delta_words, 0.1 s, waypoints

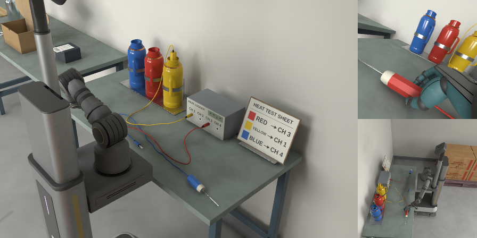R -422 1063 1777, -12 90 43, 75 -20 63, 26, tips 13 19 104, 17 58 105, 3 58 105. Base. Camera 1083, 0 53 85, 100 -1 0

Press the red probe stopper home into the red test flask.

R up 15 tipaway 0 close 15t502520494i500486496m500494498 B500500500
